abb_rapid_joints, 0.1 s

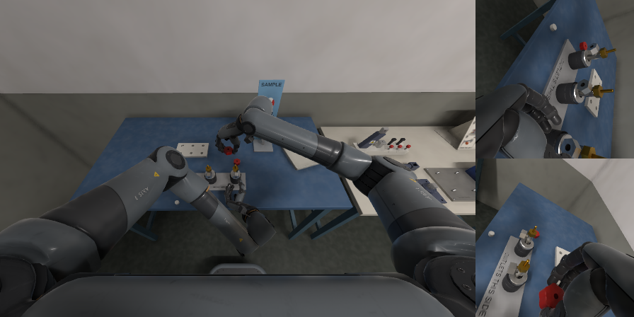R joints 52 37 -54 103 69 -63 -5, 550 37 212, -2 -1 -100, 32 95 -1, 29, tips 17 25 123, 26 70 124, 6 70 125, -13 42 56. L joints 70 7 -125 96 28 -110 -73, 454 10 92, 100 0 -1, 0 -73 69, 39, tips 17 -19 123, 26 -75 125, 6 -75 124, -13 -40 67. Torso joints 799. Base. Head 0 52. Camera 126 0 696, 62 0 -79, 0 -100 0
T_ROB_R: MoveAbsJ [52.4,37.3,-54.2,102.8,69.0,-62.9,-5.2], vmax, fine, tool0;
T_ROB_R: g_MoveTo 28.7;
T_ROB_R: Set_thumb [16.6,24.5,123.4];
T_ROB_R: Set_index [25.6,69.8,124.3];
T_ROB_R: Set_middle [5.6,69.7,124.8];
T_ROB_R: Set_ring [-13.5,41.9,56.5];
T_ROB_L: MoveAbsJ [69.5,7.1,-125.2,96.1,27.8,-109.7,-73.5], vmax, fine, tool0;
T_ROB_L: g_MoveTo 39.4;
T_ROB_L: Set_thumb [17.2,-19.0,123.4];
T_ROB_L: Set_index [26.1,-74.8,124.5];
T_ROB_L: Set_middle [5.6,-75.0,124.4];
T_ROB_L: Set_ring [-13.1,-40.2,66.5];
Set_torso [798.6];
Set_base [0.0,0.0,0.0];
Set_head [0.0,51.9];

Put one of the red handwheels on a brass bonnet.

T_ROB_R: MoveAbsJ [57.2,28.6,-56.5,94.2,75.9,-63.9,-18.5], vmax, fine, tool0;
T_ROB_R: g_MoveTo 13.7;
T_ROB_R: Set_thumb [18.0,39.4,119.4];
T_ROB_R: Set_index [24.7,62.3,122.6];
T_ROB_R: Set_middle [5.6,61.8,122.5];
T_ROB_R: Set_ring [-13.3,42.0,56.4];
T_ROB_L: g_MoveTo 39.3;
T_ROB_L: Set_thumb [17.1,-19.1,123.4];
T_ROB_L: Set_index [26.1,-74.4,124.3];
T_ROB_L: Set_middle [5.6,-75.1,124.0];
T_ROB_L: Set_ring [-13.2,-40.4,66.0];
Set_base [0.0,0.1,0.0];
